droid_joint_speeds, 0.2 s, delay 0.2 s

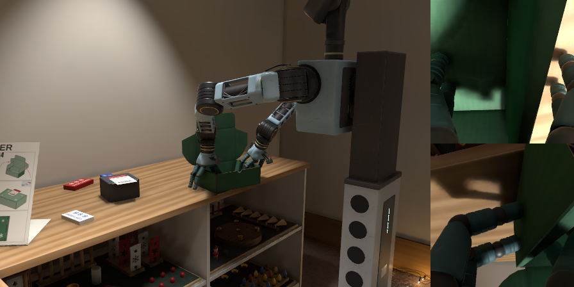R joints 87 29 -124 107 43 -64 22, 477 -122 801, 47 -9 -88, 21 98 1, 20, tips 19 14 116, 19 50 131, -19 44 131, -19 13 112. L joints 82 18 -116 68 91 -62 -50, 526 116 778, 1 4 -100, 21 98 4, 112, tips 18 66 131, 19 -64 132, -19 -64 132, -19 66 131. Torso joints 708. Base. Camera -527 1220 1230, 66 -73 -18, -74 -67 0

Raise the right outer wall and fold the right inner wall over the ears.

[0.00, 0.01, 0.00, 0.01, -0.01, 0.00, 0.01, 0.67, 0.000, -0.033, 0.008, 0.000, -0.015, 0.006, 0.000, -0.010, -0.005, 0.000, -0.020, 0.011, 0.01, 0.00, 0.00, 0.01, 0.00, 0.00, 0.01, 0.10, 0.000, 0.000, 0.000, 0.000, 0.000, 0.000, 0.000, -0.007, -0.003, 0.000, 0.000, 0.000, 0.000, 0.000, 0.000, 0.00]
